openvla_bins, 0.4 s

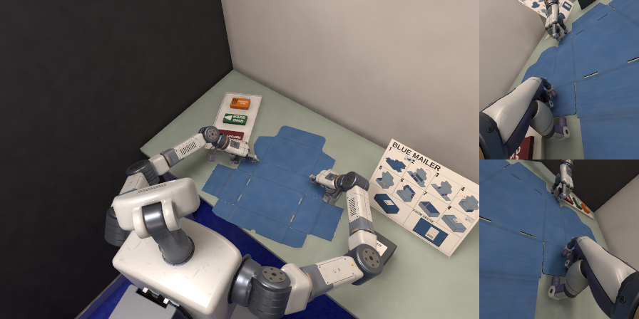R 331 124 1530, 3 49 87, -69 -63 37, 29, tips 16 16 107, 16 78 107, 6 44 74, -10 40 66, -21 39 60. L 22 17 1653, 26 57 78, -96 5 28, 29, tips 16 -16 107, 16 -78 108, 6 -43 74, -10 -40 66, -22 -39 60. Base. Camera 1352, -12 -57 -81

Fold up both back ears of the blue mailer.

123 124 127 128 128 128 78 128 128 128 128 128 128 128 128 128 128 128 128 128 128 128 132 128 124 128 128 128 78 128 128 128 128 128 128 128 128 128 128 128 128 128 128 128 128 128 128
